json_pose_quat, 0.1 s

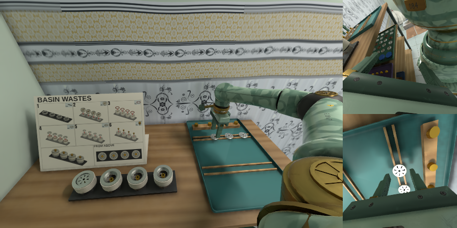R 415 -591 50, 0 0 -100, 79 -61 0, 52. L 272 37 -19, -35 -82 -45, -53 57 -63, 110. Base. Head -43 33. Camera 170 -61 504, 61 -57 -54, -68 -73 0
{"right": {"position": [0.415, -0.591, 0.050], "rotation": [0.001, -0.897, -0.441, 0.000], "gripper": 0.052}, "left": {"position": [0.272, 0.037, -0.019], "rotation": [0.293, 0.164, -0.836, 0.434], "gripper": 0.110}, "base": [0.000, 0.000, 0.000], "head": [-0.749, 0.575]}

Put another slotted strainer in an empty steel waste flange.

{"right": {"position": [0.414, -0.591, 0.049], "rotation": [0.001, -0.899, -0.437, 0.000]}, "left": {"position": [0.272, 0.037, -0.018]}}
